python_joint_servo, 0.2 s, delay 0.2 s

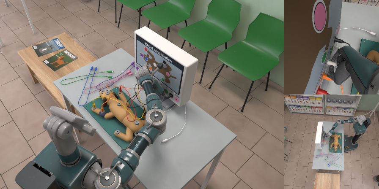R joints 93 7 -91 51 -116 90 -11, 750 -25 114, 63 23 -74, -26 -84 -48, 3, tips 16 34 105, 18 61 108, 6 45 62, -10 43 56, -22 42 51. Torso joints 577. Base. Camera -204 -468 1209, 58 34 -74, 51 -86 0
arm.servo_j([1.622, 0.118, -1.580, 0.898, -2.022, 1.575, -0.194])
arm.gripper.move(0.003)
arm.move_thumb(0.016, 0.034, 0.105)
arm.move_index(0.018, 0.061, 0.108)
arm.move_middle(0.006, 0.045, 0.062)
arm.move_ring(-0.010, 0.043, 0.056)
arm.move_little(-0.022, 0.042, 0.051)
torso.move(0.577)
base.move(0.000, 0.000, 0.000)

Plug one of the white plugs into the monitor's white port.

arm.servo_j([1.622, 0.118, -1.581, 0.900, -2.022, 1.575, -0.194])
arm.gripper.move(0.012)
arm.move_thumb(0.017, 0.028, 0.106)
arm.move_index(0.017, 0.066, 0.108)
arm.move_middle(0.006, 0.043, 0.071)
arm.move_ring(-0.010, 0.041, 0.061)
arm.move_little(-0.021, 0.040, 0.057)
